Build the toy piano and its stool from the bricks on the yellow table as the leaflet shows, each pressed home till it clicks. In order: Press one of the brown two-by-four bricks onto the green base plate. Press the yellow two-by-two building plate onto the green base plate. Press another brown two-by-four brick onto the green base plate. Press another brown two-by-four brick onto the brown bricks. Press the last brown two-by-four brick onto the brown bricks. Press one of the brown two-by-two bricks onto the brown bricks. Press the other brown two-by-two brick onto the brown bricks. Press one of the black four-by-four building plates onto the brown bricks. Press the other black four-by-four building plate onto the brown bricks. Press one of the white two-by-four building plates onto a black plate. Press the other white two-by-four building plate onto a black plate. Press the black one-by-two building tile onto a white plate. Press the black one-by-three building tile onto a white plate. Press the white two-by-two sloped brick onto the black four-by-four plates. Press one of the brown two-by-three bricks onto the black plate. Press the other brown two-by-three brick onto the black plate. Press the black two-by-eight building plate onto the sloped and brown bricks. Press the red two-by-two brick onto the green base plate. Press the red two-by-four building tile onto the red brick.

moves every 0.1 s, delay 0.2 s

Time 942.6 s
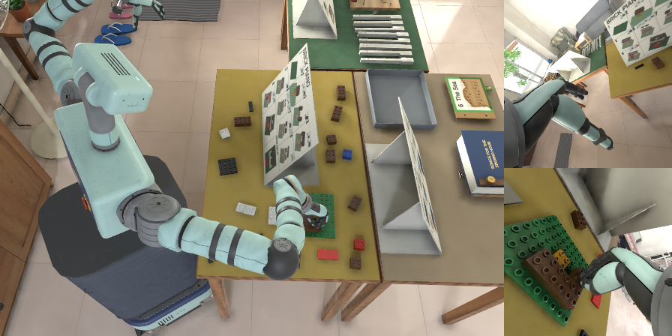C559 R551803382501598479600498497000t510537602i517544605m503543606e516725326 L414727529501600500414501449080t513510603i518411604m503410605e332720509

Rt504508498i500494497m501494497
hold
Rt504509497i500493497m501493497
R500513497t504510497i500492497
R500509497t504511496
R500504497t504512495i499491496m501492496
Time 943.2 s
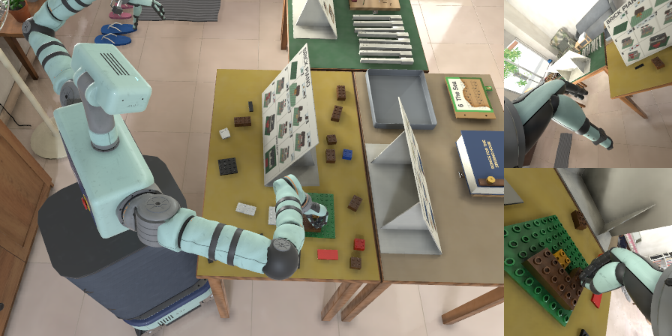C559 R550803382501598479600498497000t510538602i517543604m503543606e516725327 L414727529501600500414501449080t513510603i518411604m503410605e332720509

R498499497t503506498i499495498m501495498
R498496498t503503499i499498499m501496498
R498492498t502499500i500500499m500500499
R498488498t502493501i500505500m500506499 Lt500498501i500502501m500503500
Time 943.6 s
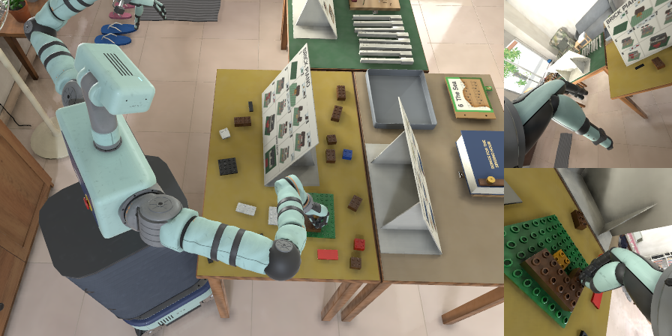C559 R551803382500598479600500497000t511539602i517542604m503542605e516725326 L415727529500600500414500449080t513510603i518411604m503410605e332720509

R499479499t501489502i500508501m500508500 L499494499t500495501i500505501m500505500
R500468500m500509500 L499488499m500505500
R500457500 L500480498t500496501i500503501
R499450499 L500475499t500499500
